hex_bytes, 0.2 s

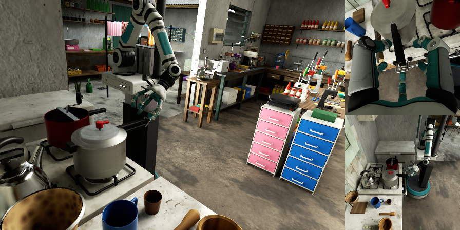R -106 351 901, -50 65 -57, 17 72 67, 86, tips 0 -50 146, 47 -16 147, 30 41 147, -30 43 147, -47 -15 147. Camera 552, 3 37 93, 100 -9 0

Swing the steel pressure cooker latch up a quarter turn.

83576180580080080077E800800800800800800800800800800800800800800800
